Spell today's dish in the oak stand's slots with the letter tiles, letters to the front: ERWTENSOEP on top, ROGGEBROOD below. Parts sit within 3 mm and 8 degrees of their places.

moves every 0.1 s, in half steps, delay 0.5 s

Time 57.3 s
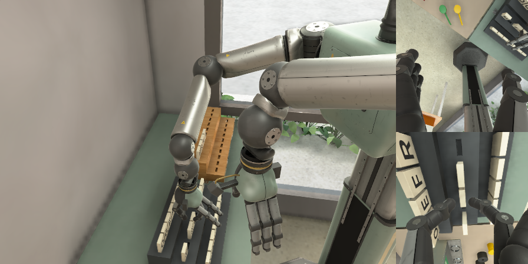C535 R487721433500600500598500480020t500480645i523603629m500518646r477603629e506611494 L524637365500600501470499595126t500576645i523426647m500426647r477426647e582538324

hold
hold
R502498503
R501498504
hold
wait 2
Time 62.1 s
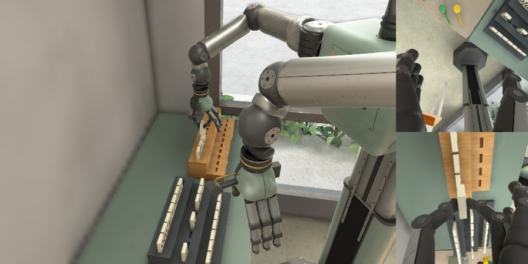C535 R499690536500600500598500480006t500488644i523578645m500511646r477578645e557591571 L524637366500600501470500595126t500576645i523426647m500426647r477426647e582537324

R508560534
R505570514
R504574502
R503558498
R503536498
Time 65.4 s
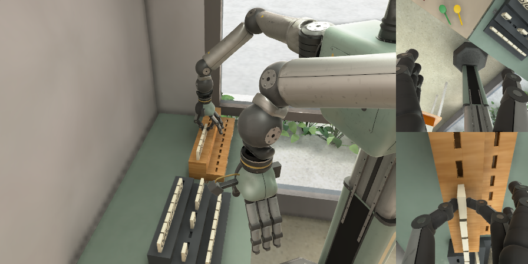C535 R503718567500600500598500480006t500488644i523578645m500512646r477578645e557595571 L524637366500600501470500595126t500576645i523426647m500426647r477426647e582538324

Rt500495500m500504500
R503494498t500495500m500504500
R503482498i500506497r500506497
R500466497i500512494r500512494
R501444494i500517490r500518490
R502428489m500501500r500515490
R504436469i500511492r500511491
R505452446i500508494
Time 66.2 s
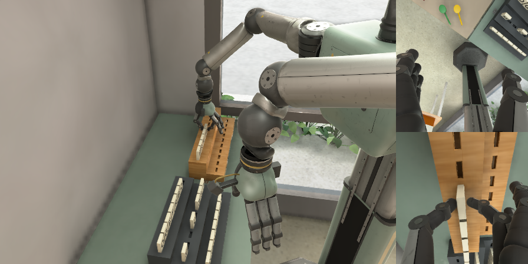C535 R503718567500600500598500480016t500483644i523579644m500516646r477579644e558595571 L524637366501600501470500595126t500576645i523426647m500426647r477426647e582538324

R503478420i500506495r500504497
R503500400
R503512388
R504518389r500504496
R504520389r500504496
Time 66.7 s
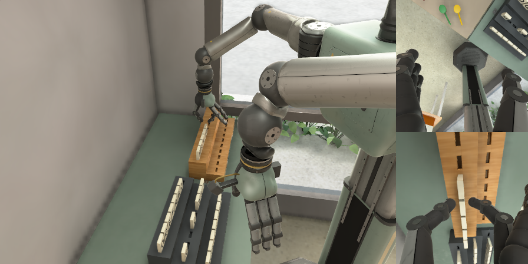C535 R503706565500600500598500480020t500480645i523595635m500518646r477597634e565593574 L524637366501600501470500595126t500576645i523426647m500426647r477426647e582538324

R504520389e429508466
R505520391r500503498e426508458
R502518390e421510449
R504520389r500504496e422514443
R504520389500500503500r500502498e423516435
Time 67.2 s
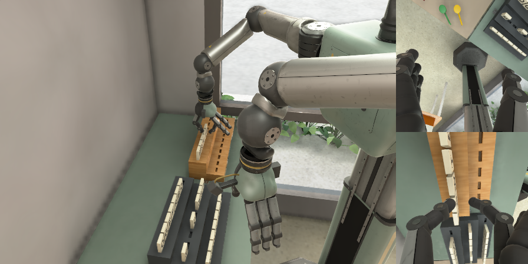C535 R503704538500600500598500480020t500480645i523602629m500518646r477599632e557593571 L524637366501600501470500595126t500576645i523426647m500426647r477426647e582538324

R505520391
R505520391
R505520391
R506520388
R504520392e445524404
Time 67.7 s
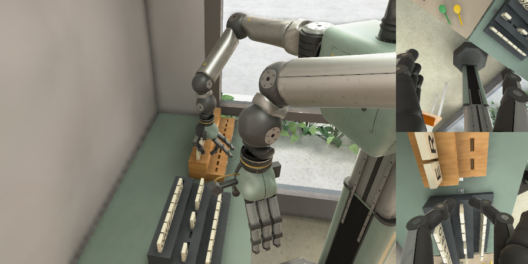C535 R504709511501600500598500480020t500480645i523602629m500518646r477601631e536597559 L524637366500600501470500595126t500576645i523426647m500426647r477426647e582538324

R502520390
R502518390
R504520389
R504522389
R505522394e485526394
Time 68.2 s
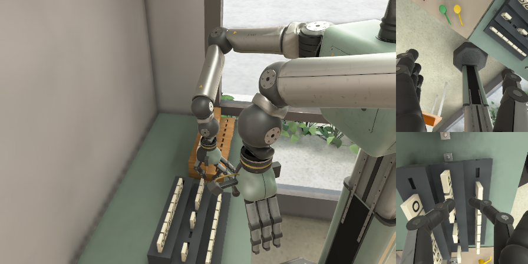C535 R505716480500600500598500480020t500480645i523602629m500518646r477602629e518604537 L524637366500600501470500595126t500576645i523426647m500426647r477426647e582537324

R505524401
R502524413
R502524443
R502522469
R501512492
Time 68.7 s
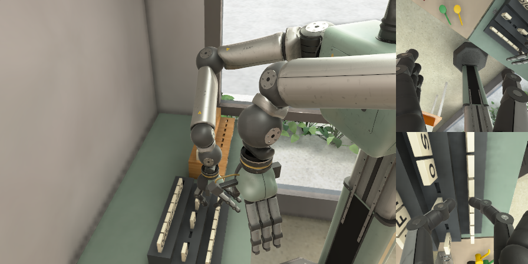C535 R505722450500600500598500480020t500480645i523602629m500518646r477602629e509612509 L524637365500600501470500595126t500576645i523426647m500426647r477426647e582538324

R503502500
hold
hold
hold
hold
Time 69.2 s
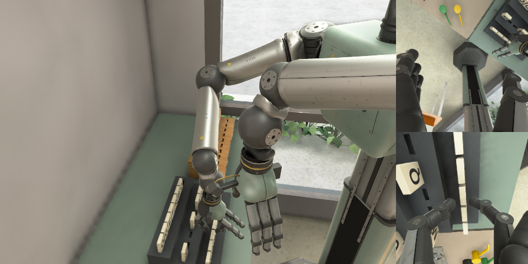C535 R505729427501600500598500480020t500480645i523602629m500518646r477602629e509618489 L524637365500600501470499595126t500576645i523426647m500426647r477426647e582538324

R501500504
hold
hold
hold
hold
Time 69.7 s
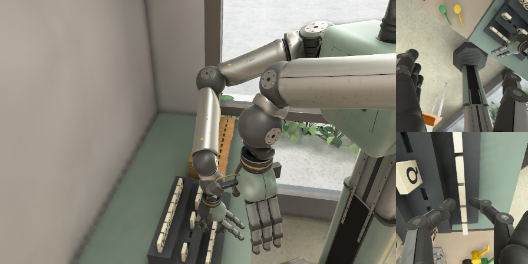C535 R506730427500600500598500480020t500480645i523602629m500518646r477602629e509618489 L524637365500600501470499595126t500576645i523426647m500426647r477426647e582538324

R503512500
R504528502t500501500m500499500
R504534502t500504500m500496500
R501532502
R501524502t500504500m500496500
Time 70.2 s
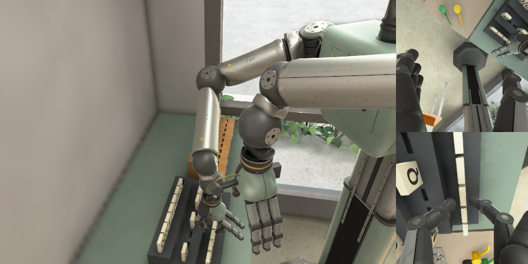C535 R505730427500600500598500480020t500480645i523602629m500518646r477602629e509618489 L524637365500600501470499595126t500576645i523426647m500426647r477426647e582538324

R501514502t500504500m500495500
Rt500504500
Rt500504500m500495500
Rt500502499m500496498
R501496502t500507497i500496503m500487494r500496504
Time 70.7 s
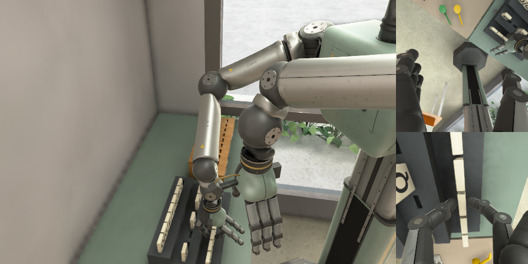C535 R506737427501600500598500480016t500483645i523602629m500516646r477602629e510622488 L524637365500600501470499595126t500576645i523426647m500426647r477426647e582538324

R501486502t500512494i500494505m500480490r500494505
R500468500t500513494i500494505m500479490r500494505
R501442502t500514494i500494505r500494505
R501420502i500494505r500494505e482452513
R502408503i500493505r500493505
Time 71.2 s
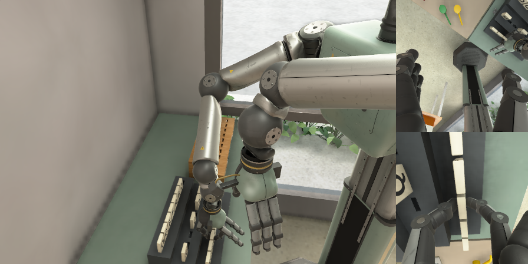C535 R506739427500600500598500480009t500486645i523602629m500513647r477602629e511623487 L524637365500600501470499595126t500576645i523426647m500426647r477426647e582538324

R503406510i500493504
R501416532i500493504m500479490
R501432557i500493504r500496503
R501452582i500493504r500495503
R502468599i500493504r500496502
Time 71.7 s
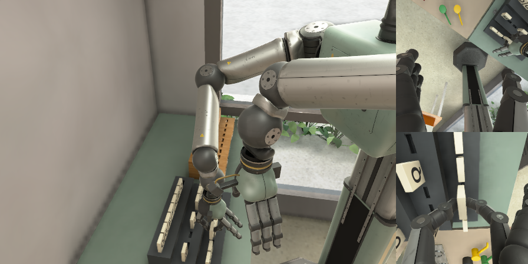C535 R505725428500600500598500480006t500487644i523594636m500511646r477594636e508617490 L524637365501600501470499595126t500576645i523426647m500426647r477426647e582538324

R502478609i500494503r500499500e520476600
R502482609r500499501e528478597
R502484609i500497501r500496502e536480598
R502484606r500497502e544482595
R504484608r500501499e551480594
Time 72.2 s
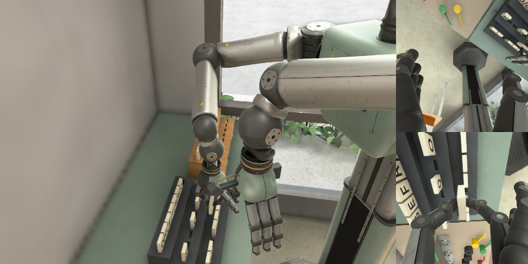C535 R506706442500600500598500480006t500487644i523583643m500511646r477586642e506605505 L524637365501600501470499595126t500576645i523426647m500426647r477426647e582538324

R502484609r500500499e557480589
R502484609
R502484606r500498501
R504484608r500495502
R502484606
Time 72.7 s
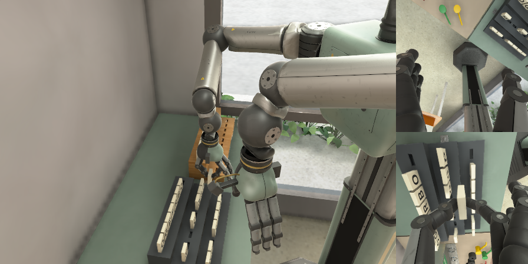C535 R505702471500600500598500480006t500487644i523577645m500511646r477583644e515599534 L524637366500600501470499595126t500576645i523426647m500426647r477426647e582538324

R504484608
R504484608
R501482604
R501482604502502499500
R501484604
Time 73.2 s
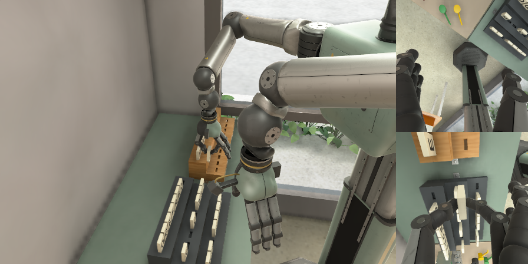C535 R505698501500600500598500480006t500487644i523577645m500511646r477580644e534594557 L524637366501600501470500595126t500576645i523426647m500426647r477426647e582538324

R503484603500500500500
R504484608
R502484606e543504510
R504484608e533506510
R503488603e525504506
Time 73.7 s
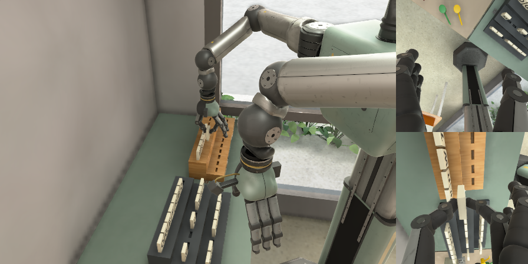C535 R505694531500600500598500480006t500487644i523577645m500511646r477578645e556592571 L524637366500600501470500595126t500576645i523426647m500426647r477426647e582538324

R502500599e511500504
R502516589e500500500
R501536562e488502497
R502556536
R504570515
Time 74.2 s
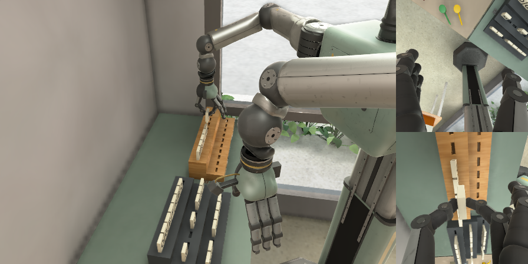C535 R505690561500600500598500480006t500487644i523577645m500511646r477578645e571592576 L524637366500600501470500595126t500576645i523426647m500426647r477426647e582538324

R504576505
R504558499
R504538499500500500500
R504516499
R503502498
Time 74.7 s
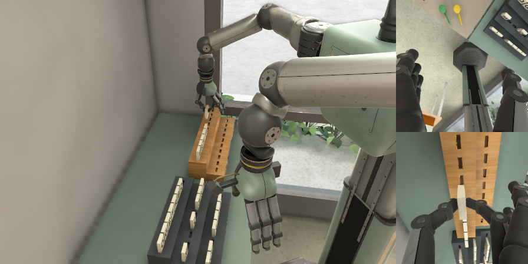C535 R505700578500600500598500480006t500487644i523577645m500511646r477578645e571592576 L524637366500600501470500595126t500576645i523426647m500426647r477426647e582538324

hold
hold
hold
hold
hold
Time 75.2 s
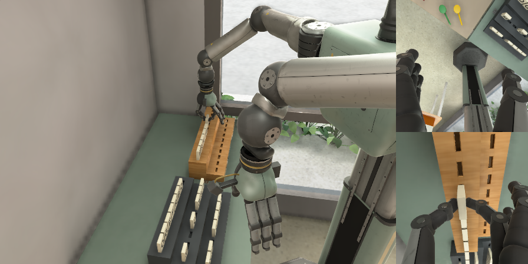C535 R505712579500600500598500480006t500487644i523577645m500511646r477578645e564594574 L524637366501600501470500595126t500576645i523426647m500426647r477426647e582538324

R502496496
hold
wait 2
R503506498
R504516499
R504518499
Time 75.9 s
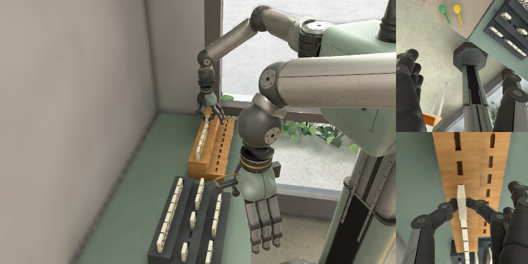C535 R505712578500600500598500480006t500487644i523577645m500511646r477578645e564594574 L524637366501600501470500595126t500576645i523426647m500426647r477426647e582538324

R503514500
R502510499
R503510498
R503510498
R503508498
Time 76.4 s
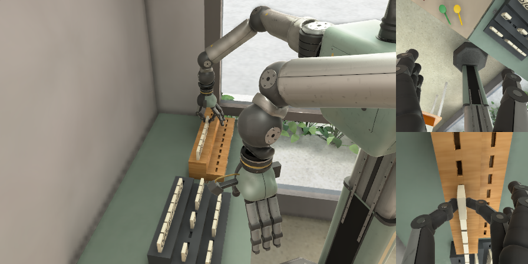C535 R505714578500600500598500480006t500487644i523577645m500511646r477578645e562594573 L524637366500600501470500595126t500576645i523426647m500426647r477426647e582538324

hold
hold
Rt500510496m500484493
R502498499t500503499m500494498
Rt500499500m500501500
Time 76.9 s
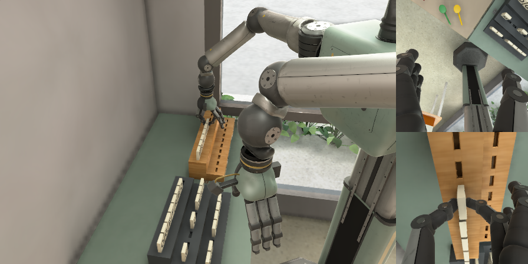C535 R505718578500600500598500480006t500487644i523577645m500511646r477578645e560595572 L524637366501600501470500595126t500576645i523426647m500426647r477426647e582538324

hold
Rt500499500
Rt500499500m500501500
Rt500497500m500503500
R503496500t500495500m500504500
R502484499t500496500
R502468499i500512494m500503500r500512494
R503448498i500514492r500514492
R502434493t500499500i500514492r500517490
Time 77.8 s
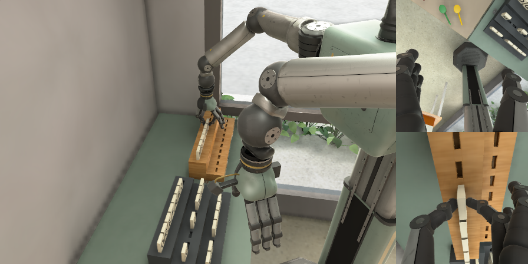C535 R505718578500600500598500480010t500485644i523577645m500513646r477578645e560595572 L524637366501600501470500595126t500576645i523426647m500426647r477426647e582538324

R500436477i500513491r500515490
R499448458i500510493r500511492
R495468434i500509493r500507495
R492486413i500506495
R490502400r500502498
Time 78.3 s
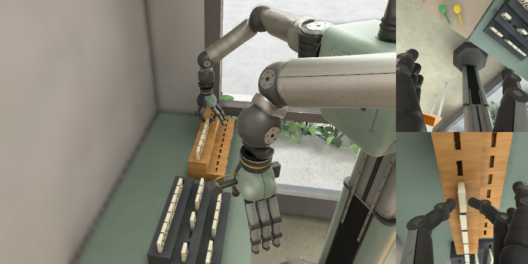C535 R505712578500600500598500480019t500481644i523585641m500518646r477586641e564593574 L524637366501600501470500595126t500576645i523426647m500426647r477426647e582538324

R493512398
R492516396
R493516398
R492516396
R492516396
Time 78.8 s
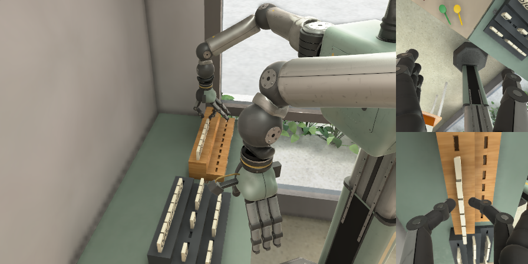C535 R504701564500600500598500480020t500481644i523600631m500518646r477601631e567592575 L524637366501600501470500595126t500576645i523426647m500426647r477426647e582538324

R491516399
R493516398501500502500e429512456
R492516396e426510448
R489516396e427514443
R492518396e429520436
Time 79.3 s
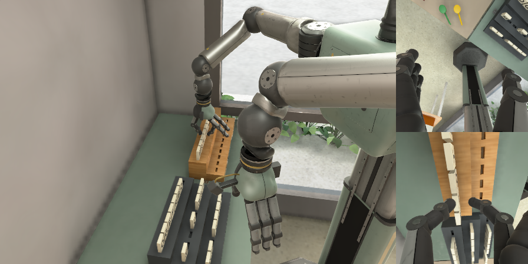C535 R501706536500600500598500480020t500481644i523602629m500518646r477602629e553594570 L524637366500600501470500595126t500576645i523426647m500426647r477426647e582538324

R491516399e434520432
R493518398e437522427
R493522398e441524422
R493526410
R494528429
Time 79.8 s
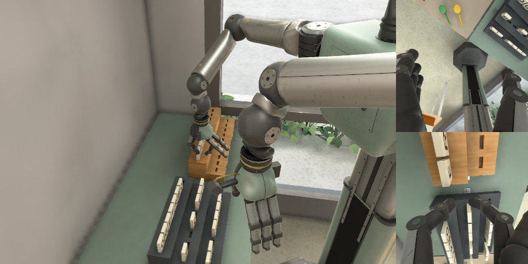C535 R498710511500600500598500480020t500481644i523602629m500518646r477602629e535598557 L524637366500600501470500595126t500576645i523426647m500426647r477426647e582538324

R498530454
R503526480
R502514496
hold
hold
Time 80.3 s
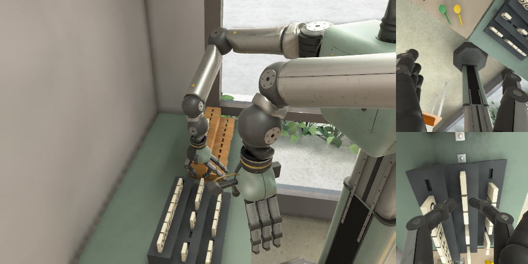C535 R495717481501600500598500480020t500481644i523602629m500518646r477602629e519604538 L524637366500600501470500595126t500576645i523426647m500426647r477426647e582537324

hold
hold
hold
hold
hold
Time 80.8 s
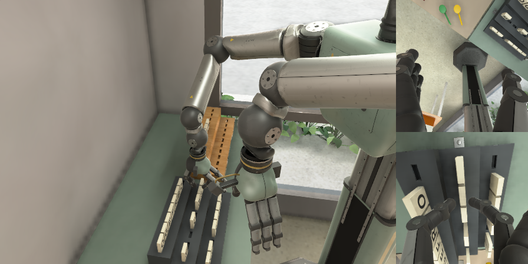C535 R495723475500600500598500480020t500481644i523602629m500518646r477602629e516608531 L524637366500600501470500595126t500576645i523426647m500426647r477426647e582538324

hold
R504514502
R504528502t500501500m500499500
R503534500t500504500m500496500
R502532499
R503524500m500496500
R503512500t500504500m500496500
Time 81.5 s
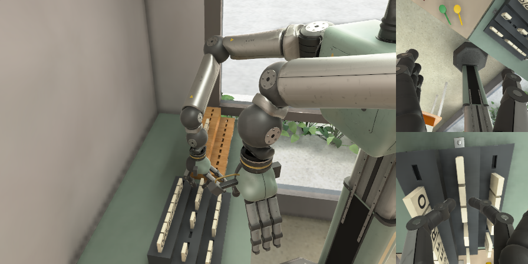C535 R494723475500600500598500480020t500481644i523602629m500518646r477602629e516608531 L524637366501600501470500595126t500576645i523426647m500426647r477426647e582538324

Rm500496500
Rt500504500m500496500
R502498499t500501500m500497499
R502496499t500506497i500497503m500488495r500496503
R502486499t500511494i500495504m500480490r500494505
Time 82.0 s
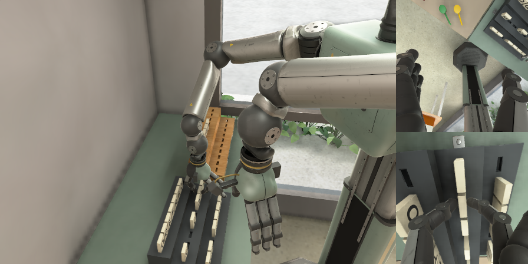C535 R494731476500600500598500480013t500484644i523602629m500515646r477602629e516612529 L524637366501600501470500595126t500576645i523426647m500426647r477426647e582538324

R502468499t500513494i500494505m500479490r500494505
R503442500t500514494i500494505r500494505
R503420500t500513495i500494505r500494505e499458518
R501408502i500493505m500480490r500493505e499450518
R503404508i500493504r500493504
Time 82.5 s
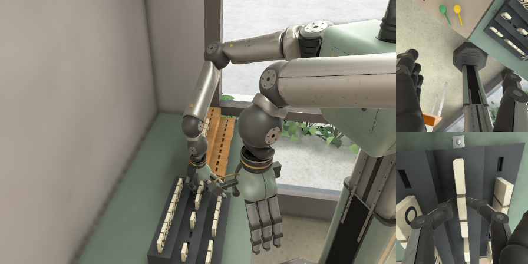C535 R495731475500600500598500480009t500486645i523602630m500512646r477602630e516613529 L524637366500600501470500595126t500576645i523426647m500426647r477426647e582538324

R504418529i500493504r500494504
R507436552i500493504r500494504
R510450580i500493504r500493504
R515466596i500493504r500496502
R516480604i500493503
